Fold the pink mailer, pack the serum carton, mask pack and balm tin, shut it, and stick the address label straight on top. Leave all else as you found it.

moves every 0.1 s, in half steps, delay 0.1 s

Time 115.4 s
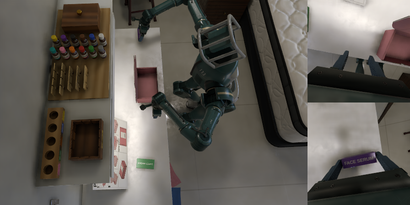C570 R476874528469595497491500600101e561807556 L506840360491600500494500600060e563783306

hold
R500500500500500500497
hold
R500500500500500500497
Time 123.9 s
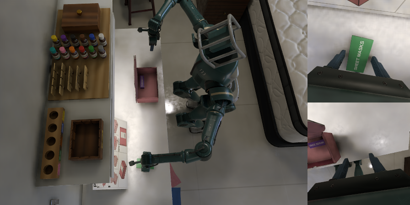C570 R500839479491600500495500600061e544789543 L493877287494600501507500600078e570805297

L500500500
L501498499500500500497
hold
L500500500500500500497
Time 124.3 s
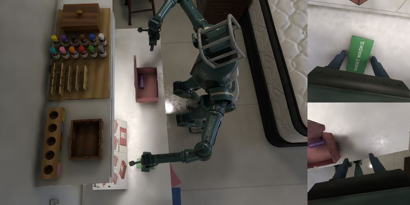C570 R500839479491600500495500600061e544789543 L493877287493600501507500600075e570806297

hold
L500500500500500500497
L500500500
L500500500500500500497
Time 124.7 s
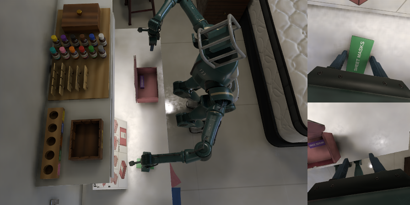C570 R500839479491600500495500600061e544789543 L493877287493600501507500600069e570806297

hold
L500500500500500500497
hold
L500500500500500500497
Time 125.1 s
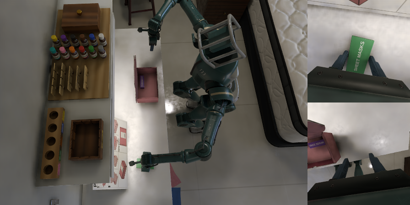C570 R500839479491600500495500600061e544789543 L493877287493600501507500600063e570806297

hold
L500500500500500500497
hold
L500500500500500500497
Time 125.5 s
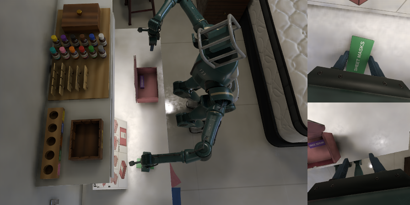C570 R500839479491600500495500600061e544789543 L493877287493600500507500600058e570806297

hold
hold
L500500500500500500497
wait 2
L503472500
L504444504
L505434515
L507446534500498500500
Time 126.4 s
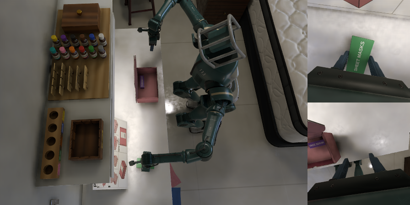C570 R500839479491600500495500600061e544789543 L493871288493600501507500600058e571805296

L510460563
L510470590500498500500
L511478604500496500500
L512480608
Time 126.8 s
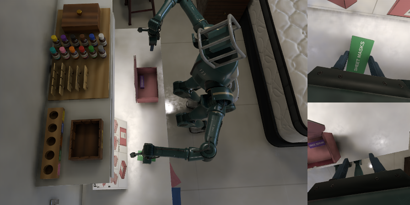C570 R500839479491600500495500600061e544789543 L495862300493600500506500600058e574803295

L512480611501498499500e485482508
L512480611501498499500e475476513
L511480610501496499500
L512480608500496500500
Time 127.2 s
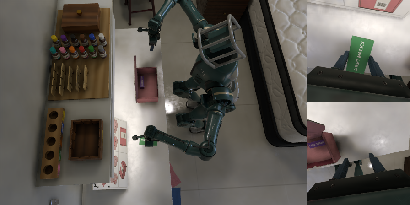C570 R500839479492600500495500600061e544789543 L497858323493600500503500600058e572800297

L511480610
L512480611501498499500e456468528
L511480610501496499500
L511480610
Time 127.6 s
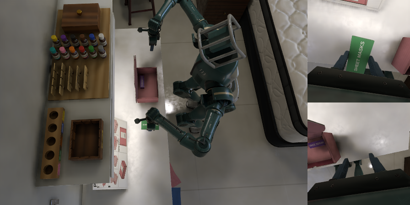C570 R500839479491600500495500600061e544789543 L500854347493600500501500600058e564795301

L510482611500498500500
L508484610e443466554
L502486610500496500500e441466562
L497490608e440472569
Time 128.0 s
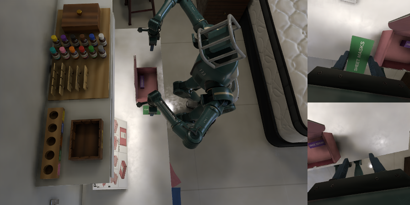C570 R500839479491600500495500600061e544789543 L502850367493600499499501600058e551788311

L487498610503498500500e437478578
L480504609503498500500
L477508603
L476510595500496500500
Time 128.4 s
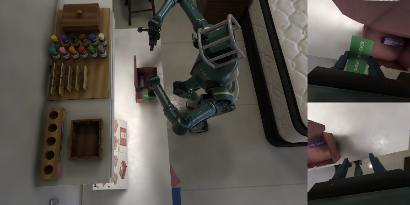C570 R500839479491600500495500600061e544789543 L499849393493600499496500600058e538783328

L485506562
L491502527
hold
R500500500
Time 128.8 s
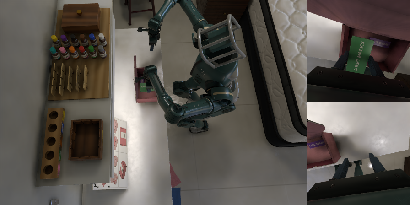C570 R500839479491600500495500600061e544789543 L496851407493600499495501600058e531783340

hold
hold
hold
hold
L494532500e494510503
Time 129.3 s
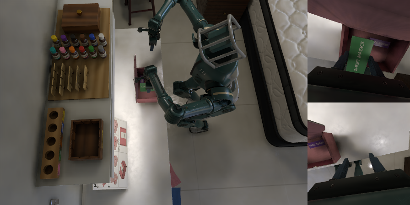C570 R500839479491600500495500600061e544789543 L496851407493600499495500600058e531783340

L489566501e486526506
L487582499e482536508
L489576501e483536506
L492566500e486532506
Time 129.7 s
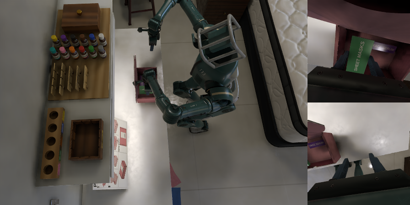C570 R500839479491600500495500600061e544789543 L494864407493600499495500600058e528788341

L494554500e490526505
L497540500e494520500
L500532500500500500510e494516503
L500518500e497508500
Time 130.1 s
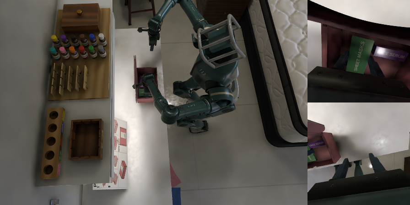C570 R500839479491600500495500600061e544789543 L493874407493600499495500600058e526794342

L500506500e500502500
hold
hold
hold
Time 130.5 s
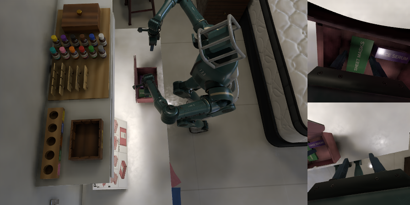C570 R500839479491600500495500600061e544789543 L493876407493600499495500600068e526795343

hold
R544486508500498494500e523496516 L503464500
R587470517501498490500e544496529 L506426500
R610462522501498490500e554500533 L507404501
R601466519499496489500 L510412498
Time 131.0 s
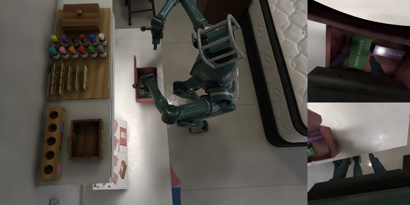C570 R508836481495600500494500600061e549789546 L493868407493600499495500600068e527791342

R566480511500498492500 L518422484
R526492504 L530432467501500499497
L544450445
L556460427500500497500e556480427
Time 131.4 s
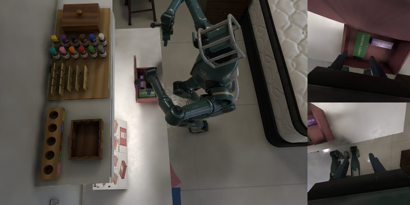C570 R522831484499600500493500600061e555790550 L496853405493600500495500600067e532783336

L564466418498498496500e564486420
L564468418500498494500e568496422
L564470415e574504421
L564470415498500496497e579510425
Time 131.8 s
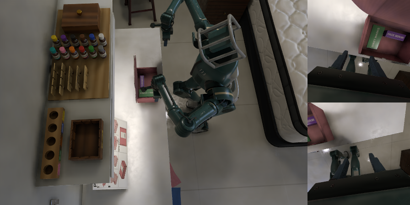C570 R522831484500600500493500600061e555790550 L508844390495600500494500600065e545781320

L564468415498498496500e582518431
L564468418500498494500e585526436
L565468416e589534441
L561472421498500496500e583538451
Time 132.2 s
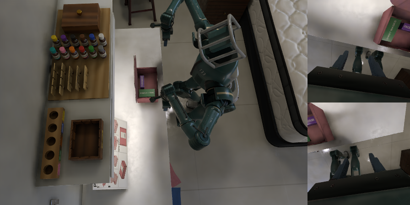C570 R522831484500600500493500600061e555790550 L521838372497600500493500600062e563784305

L537482450498500496500e552522472
L513494482e518506492
L500500497
hold
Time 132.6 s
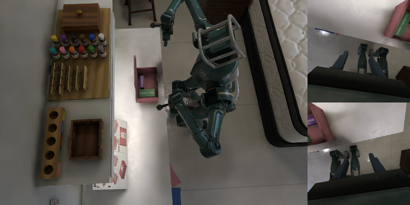C570 R522831484500600500493500600061e555790550 L532833359500600501493499600062e575790298

hold
hold
B499498503
B498494512
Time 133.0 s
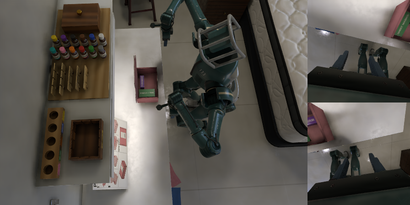C570 R522831484500600500493500600061e555790550 L532833359500600500493500600062e575790298

B496488526
B493482540
B491476552
R501500501 B490472561
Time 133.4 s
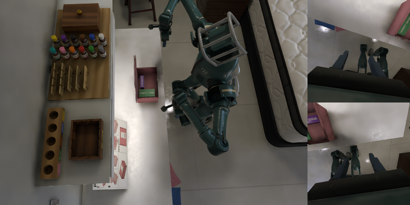C570 R519831482500600500484500599061e548790551 L539833359500600500484500599062e585790301

B490469569
B489466574
B489465577
B489465577
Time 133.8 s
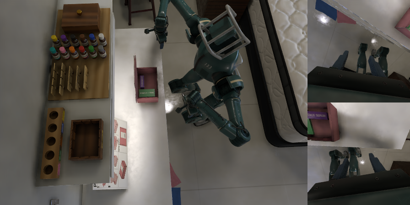C570 R514831478500600500467500594061e528790551 L555833360500600500467500594062e613790313

B489467573
B490470567
B491474558
B493478547
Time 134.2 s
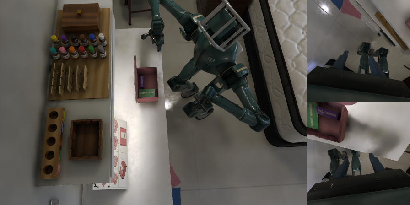C570 R508831472500600500447500585061e506790546 L574833366500600500447500585062e640790332

B494484536
B496490522
hold
hold
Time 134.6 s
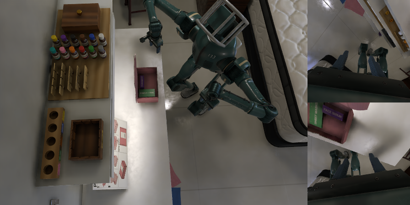C570 R505831469500600500438500578061e496790542 L583833371500600500438500578062e653790344

hold
hold
hold
R461512516500516503503
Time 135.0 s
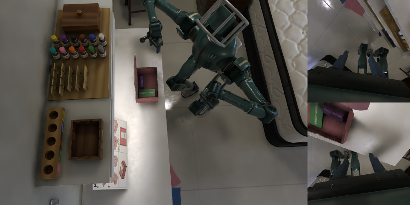C570 R505831469500600500438500579061e496790542 L583833370500600500438500579062e653790344

R424522533497530506506
R406528544497538506500
R404526543498538509503
R404526543499538510500
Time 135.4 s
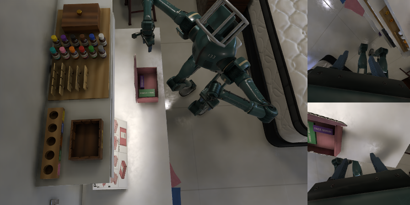C570 R490836475497600499456500590070e497797548 L583833371500600500438500579062e653790344

R404528543498538509503
R404528540499538507500
R404526534500538508503
R405526524499538510500e497496494
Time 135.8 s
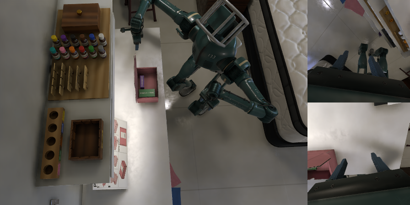C570 R470841484491600499482499598076e500803553 L583833371500600500438500579062e653790345

R406526512499538510503
R404524499500538508500
R403526485500538508503
R404524472502538510500
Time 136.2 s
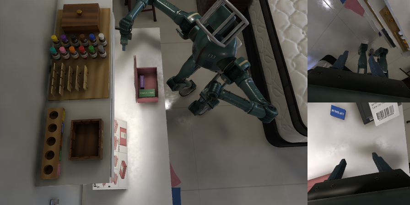C570 R450847485486599502510499599082e497801549 L583833370500600500438500579062e653790345

R405524462502538510503
R404524454502538510500
R406524452502538510503
R407524453502536510500e466492388
